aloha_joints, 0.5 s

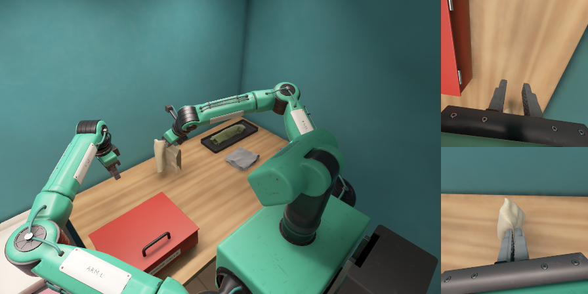R joints 115 29 -109 97 80 -61 60, 704 -85 183, 57 13 -82, 22 -97 0, 3. L joints 98 29 -86 74 -80 93 -44, 703 156 163, 1 -14 -99, 100 1 1, 27. Torso joints 544. Base. Camera -63 374 841, 56 -56 -61, -69 -72 3
[1.718, 0.514, -1.502, 1.288, -1.394, 1.628, -0.769, 0.24, 2.014, 0.512, -1.904, 1.698, 1.404, -1.061, 1.045, 0.03, 0.544, 0.000, 0.000, 0.000]

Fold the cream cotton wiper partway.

[1.718, 0.514, -1.501, 1.289, -1.394, 1.628, -0.768, 0.24, 1.971, 0.332, -1.910, 1.480, 1.383, -1.144, 1.211, 0.03, 0.544, 0.000, 0.000, 0.000]
